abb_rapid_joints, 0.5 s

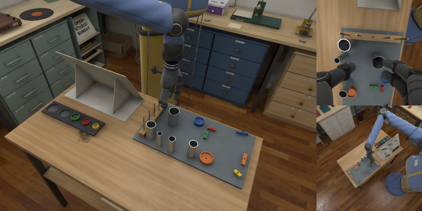R joints 93 43 -111 117 -72 -7 27, 646 -209 189, 1 0 -100, -73 69 0, 62, tips 0 -43 177, 15 42 178, -15 42 178. Torso joints 923. Base. Camera 1317 -474 853, -68 22 -70, 28 96 3
MoveAbsJ [93.4,42.6,-110.5,117.2,-72.5,-6.7,26.7], vmax, fine, tool0;
g_MoveTo 62.2;
Set_thumb [0.0,-43.1,176.6];
Set_index [15.2,41.5,178.1];
Set_middle [-15.2,41.7,178.1];
Set_torso [923.2];
Set_base [0.0,0.0,0.0];

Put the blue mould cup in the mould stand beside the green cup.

MoveAbsJ [94.3,29.5,-112.8,112.9,-69.2,-5.1,35.3], vmax, fine, tool0;
g_MoveTo 63.0;
Set_thumb [0.0,-43.4,176.7];
Set_index [15.2,42.2,178.1];
Set_middle [-15.2,42.4,178.1];
